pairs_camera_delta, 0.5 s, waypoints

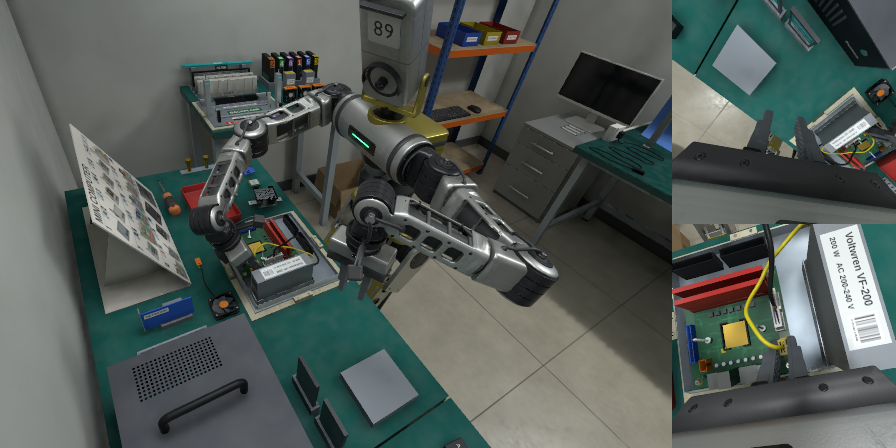R -210 101 968, 31 52 79, 53 60 -60, 11. L 32 124 726, -13 75 65, -88 -39 28, 31. Base. Camera 777, 13 -75 -64

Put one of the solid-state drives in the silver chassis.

R: position x=-2 y=-7 z=-9 rotation rx=+0.0 ry=-0.4 rz=+0.3 grip=+15 | L: position x=-2 y=+4 z=-1 rotation rx=-0.8 ry=+3.6 rz=+2.2 grip=-9 | base forward=+0 left=+0 turn_left=+0.0
